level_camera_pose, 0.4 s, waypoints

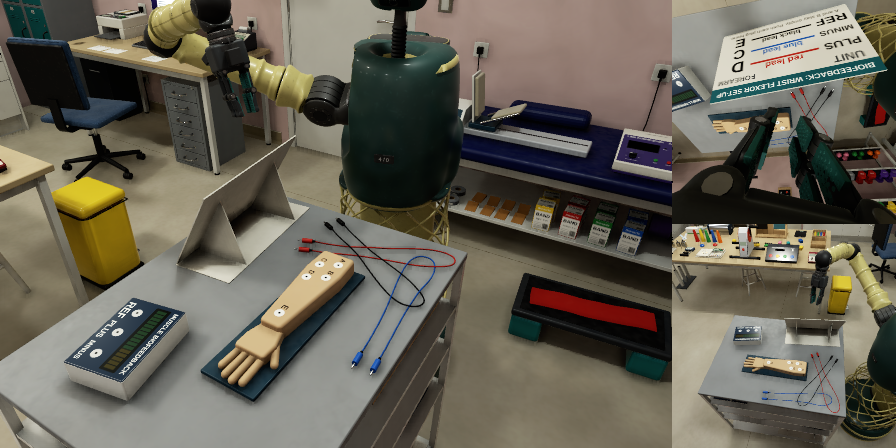R -221 421 1166, 25 94 -22, 82 -8 57, 27. Base. Camera 800, 0 54 84, 100 1 0
R445605542525594478582492557027 B500500500

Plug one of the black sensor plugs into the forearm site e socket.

R432609547512598483580501560027
